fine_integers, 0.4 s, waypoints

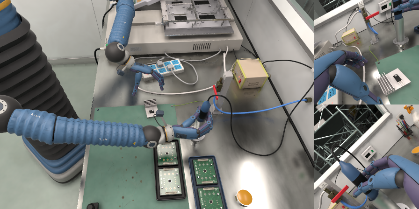R 893 385 168, -3 100 0, 100 3 1, 28, tips 16 19 146, 23 62 143, 6 62 143, -10 62 138. L 598 372 86, 33 -14 -94, -57 -82 -8, 116, tips 15 27 138, 23 -111 142, 6 -111 142, -11 -112 138. Camera 1083 -108 877, -40 45 -80, 75 66 0
89272,38502,16830,-11821,-12257,-11921,2814,1554,1852,14595,2263,6175,14262,620,6157,14256,-1022,6210,13808,59752,37234,8631,29155,-9294,5582,11620,1491,2676,13817,2310,-11130,14242,600,-11127,14193,-1062,-11172,13766

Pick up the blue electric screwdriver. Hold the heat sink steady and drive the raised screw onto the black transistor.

89247,38613,17350,-11833,-12254,-11903,1314,1555,5549,14196,1988,3868,13261,505,4955,13649,-977,5394,13501,59894,37173,8325,29154,-9296,5579,11620,1498,2520,13920,2304,-11128,14245,600,-11152,14207,-1054,-11107,13754
